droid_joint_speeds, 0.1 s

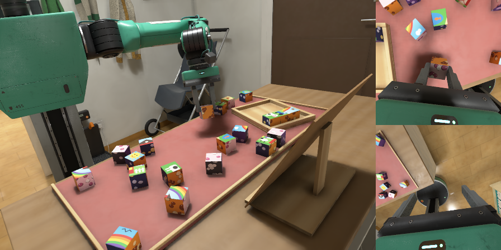R joints 115 45 -89 107 -67 102 -115, 515 -199 330, 0 0 -100, 0 -100 0, 110. L joints 108 98 -110 132 81 -76 19, 409 450 101, 25 -5 -97, -26 -96 -1, 39. Torso joints 587. Base. Camera 1077 72 385, -83 38 -41, 46 88 -11

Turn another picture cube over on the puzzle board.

[0.00, -0.01, 0.00, -0.03, 0.00, 0.01, -0.02, 0.00, -0.10, 0.79, -0.24, 0.26, -0.60, 1.51, -0.32, 0.68, -0.005, 0.000, 0.000, 0.00]
